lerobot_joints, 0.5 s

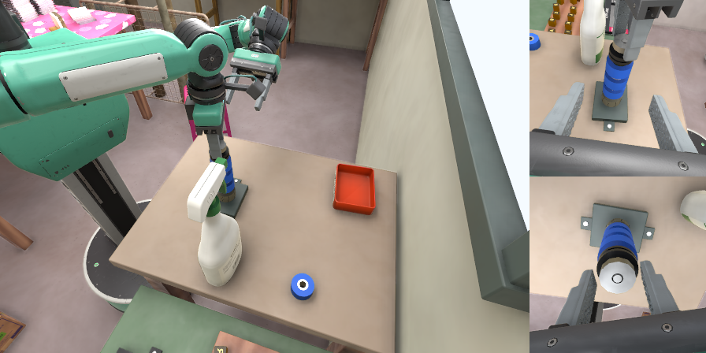R joints 124 -3 -104 72 -53 87 31, 547 139 203, 0 0 -100, 63 -78 0, 46. L joints 75 75 -50 114 -50 63 -36, 516 264 232, 24 -83 -50, -96 -27 -1, 68. Torso joints 592. Base. Camera 902 -155 614, -40 52 -76, 79 61 0
{"right_j1.pos": 124.0, "right_j2.pos": -3.3, "right_j3.pos": -104.1, "right_j4.pos": 72.4, "right_j5.pos": -52.9, "right_j6.pos": 86.8, "right_j7.pos": 31.4, "right_grip.pos": 42, "left_j1.pos": 74.8, "left_j2.pos": 74.8, "left_j3.pos": -50.3, "left_j4.pos": 114.0, "left_j5.pos": -49.8, "left_j6.pos": 63.5, "left_j7.pos": -35.9, "left_grip.pos": 61, "t1.pos": 592.3, "forward.pos": 0.0, "left.pos": 0.0, "turn_left.pos": 0.0}

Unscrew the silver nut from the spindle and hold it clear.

{"right_j1.pos": 130.9, "right_j2.pos": -5.8, "right_j3.pos": -114.2, "right_j4.pos": 72.2, "right_j5.pos": -42.1, "right_j6.pos": 81.0, "right_j7.pos": 89.3, "right_grip.pos": 42, "left_j1.pos": 74.7, "left_j2.pos": 74.9, "left_j3.pos": -50.4, "left_j4.pos": 114.0, "left_j5.pos": -49.8, "left_j6.pos": 63.4, "left_j7.pos": -36.0, "left_grip.pos": 61, "t1.pos": 592.8, "forward.pos": 0.0, "left.pos": -0.1, "turn_left.pos": 0.0}
